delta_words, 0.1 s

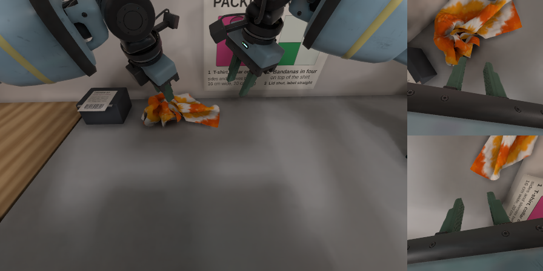R 83 202 414, -14 94 30, -52 -33 79, 41. L -98 222 410, 7 89 45, 69 28 -67, 31. Base. Head 0 42. Camera 365, 0 67 74, 100 0 0

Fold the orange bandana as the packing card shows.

R right 4 down 8 away 2 tipaway 2 ccw 5 tipright 2 L right 1 down 13 away 2 tipaway 1 ccw 7 tipright 3
